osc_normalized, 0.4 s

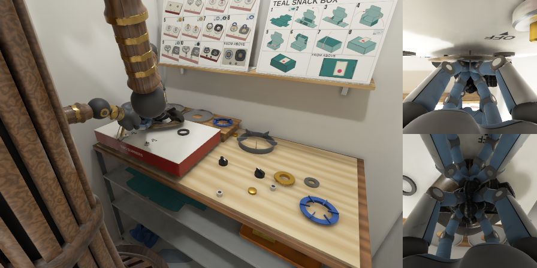R 574 -102 981, -4 4 -100, 90 44 -2, 19, tips 0 -21 176, 21 -2 176, 0 18 176, -20 -1 176. L 525 -86 943, 79 -33 -52, -7 79 -61, 1, tips 0 12 174, 9 -1 179, -1 -9 178, -9 2 179. Base. Camera -374 -472 1362, 88 11 -47, 12 -99 -1

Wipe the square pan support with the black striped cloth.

[-0.010, -0.013, -0.015, 0.000, 0.000, 0.000, 0.95, 0.000, 0.000, 0.000, 0.000, 0.000, 0.000, 0.000, 0.000, 0.000, 0.000, 0.000, 0.000, -0.001, 0.002, 0.001, 0.000, 0.000, 0.000, 1.00, 0.000, 0.000, 0.000, 0.000, 0.000, 0.000, 0.000, 0.000, 0.000, 0.000, 0.000, 0.000, 0.000, 0.000, 0.000]
